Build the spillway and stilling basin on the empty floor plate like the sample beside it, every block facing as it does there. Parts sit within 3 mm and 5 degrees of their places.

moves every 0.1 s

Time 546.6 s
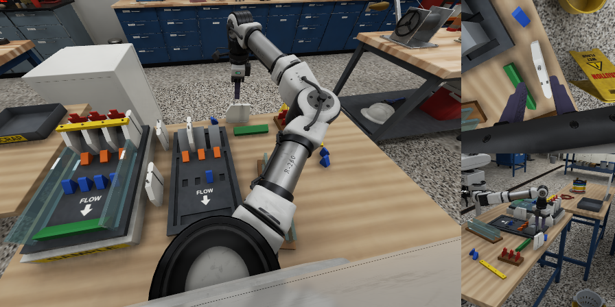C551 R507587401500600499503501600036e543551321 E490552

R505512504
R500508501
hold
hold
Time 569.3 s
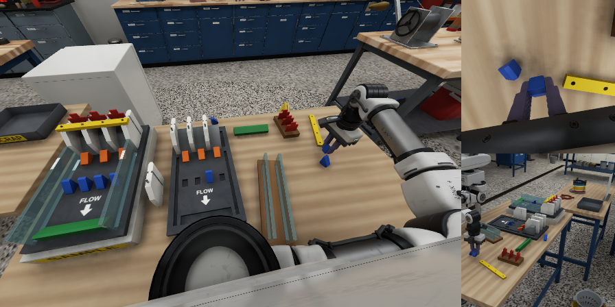C551 R594615347500600500474500597021e583564258 E490552

R492473498500507500500
R478464494500513500500
R462464490500518500500
R450471486500522500500
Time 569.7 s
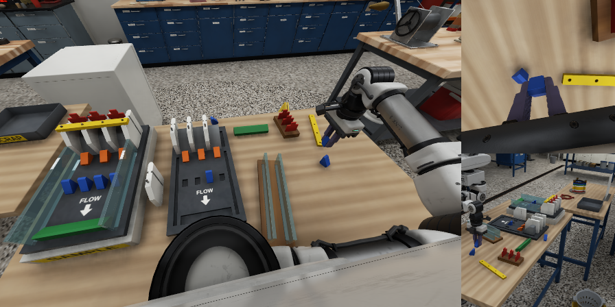C551 R585602345501600500492500600021e582556255 E490552

R443480484500524501500
R439489483500527501500
R437495483500529501500
R436499483500530501500
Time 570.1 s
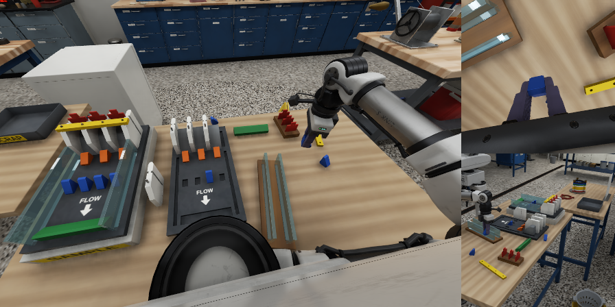C551 R559596338501600500530499595021e581549251 E490552

R436500483500530502500
R436500483500530502500
R437501483499531501500e495486513
R437502483499531501500e496493521
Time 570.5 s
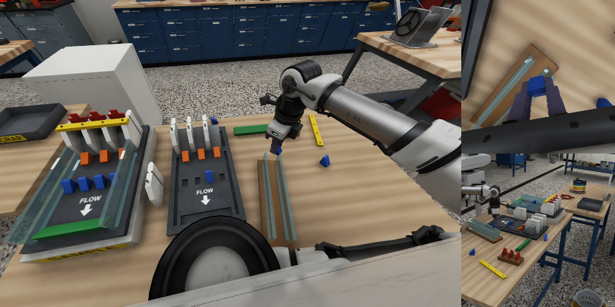C551 R532596331501600500569500572021e578541254 E490552

R436503483500529501500e497501529
R437506483500527501500e496504536
R438510484500525501500e493503541
R444518485500522501500e490500541
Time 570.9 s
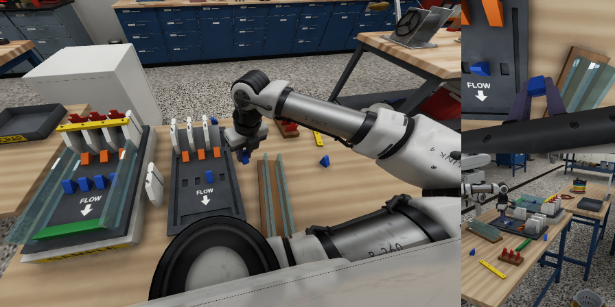C551 R505598324501600500592499539021e576541268 E490552

R454524488500518501500e490509542
R469528492500514501500e493513533
R483529496500510501500
R493522498500505501500
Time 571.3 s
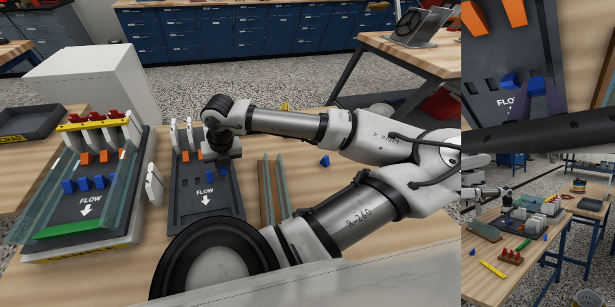C551 R491610320500600500598500518021e573545282 E490552

R498513499
R500507500
R500503500
hold
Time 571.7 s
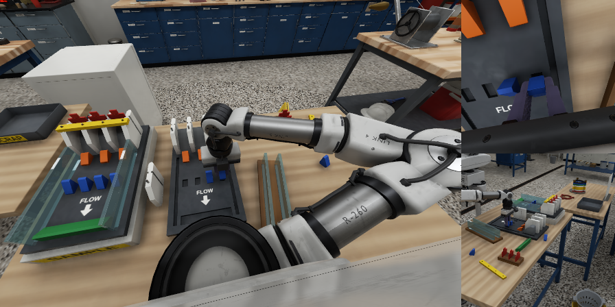C551 R491614320500600500599500517021e573546283 E490552

hold
hold
R500503501
R500506501499501499500
R499506500
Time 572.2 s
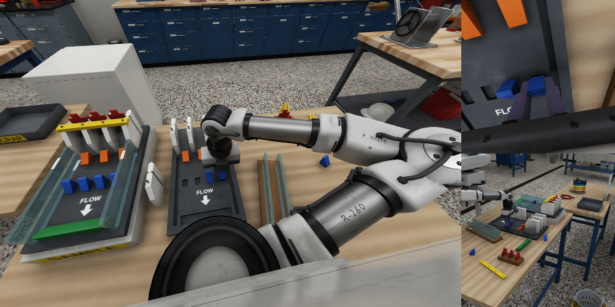C551 R491616320500600499599500516021e572546284 E490552

R499506500500500500500
R500506500
R500505500
R500503500
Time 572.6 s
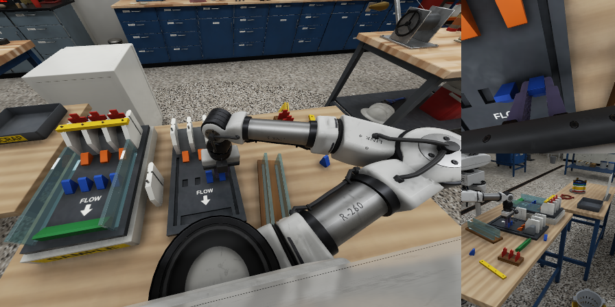C551 R490618320500600500599500516021e572547285 E490552

hold
hold
R500501500500500500510
R500501500500500500509
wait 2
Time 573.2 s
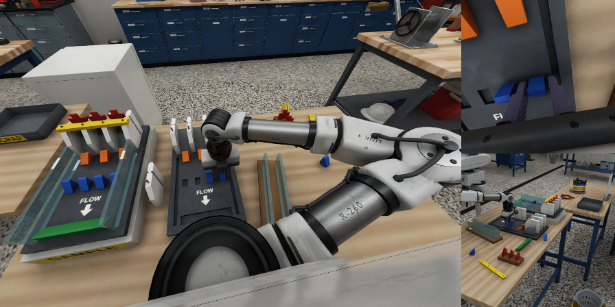C551 R490618320500600500599500516031e572547285 E490552

R500493500
R500481500
R508470501500499500500
R520463503500498500500
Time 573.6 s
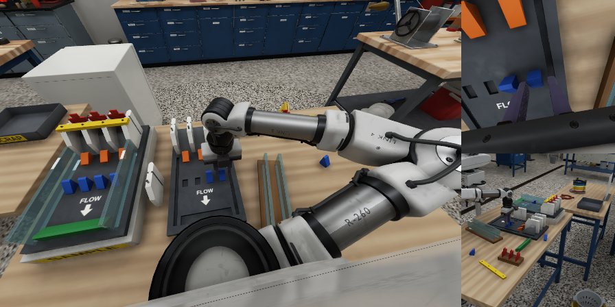C551 R493609321500600500598500517030e573545282 E490552

R535466506500496500512
R549476508500495500500
R557486510500494500500
R560493510500493499500
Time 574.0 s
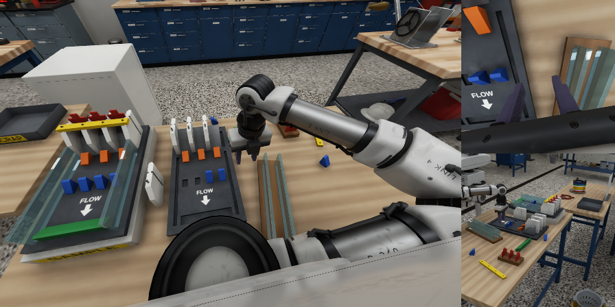C551 R514599324500600500597500525042e579547265 E490552

R561497510500492499500
R561499510500492499500
R560500511500492499500
R560501511500492499500e501500476
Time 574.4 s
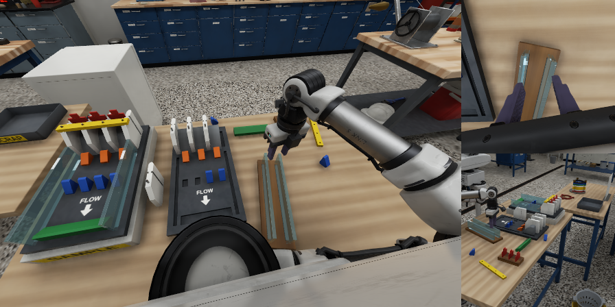C551 R540599328500600500593500537042e582555251 E490552

R561501511500492499500e500497480
R561500510500492499500e501504487
R561502511500492500500e502509492
R560504511500492500500
